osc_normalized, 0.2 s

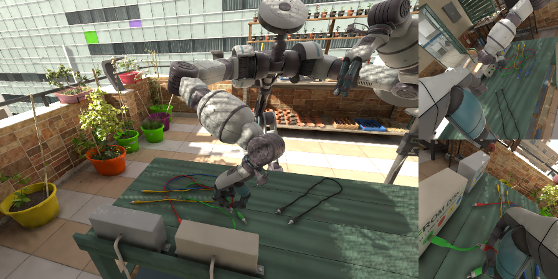R 771 -378 55, 7 10 -99, -42 -90 -12, 0, tips 23 46 132, 27 70 135, 9 56 78. L 588 73 392, 0 1 -100, -58 82 1, 119, tips 22 14 152, 30 -130 154, 6 -130 154. Base. Camera 1233 -474 568, -88 6 -47, 9 100 -4

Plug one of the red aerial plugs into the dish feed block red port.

[0.149, -0.118, -0.035, 0.000, 0.000, 0.000, 1.00, 0.000, 0.000, 0.000, 0.000, 0.000, 0.000, 0.000, 0.000, 0.000, 0.000, 0.000, 0.000, 0.000, 0.000, 0.000, -1.00, 0.000, 0.000, 0.000, 0.000, 0.000, 0.000, 0.000, 0.000, 0.000, 0.000, 0.000, 0.000]
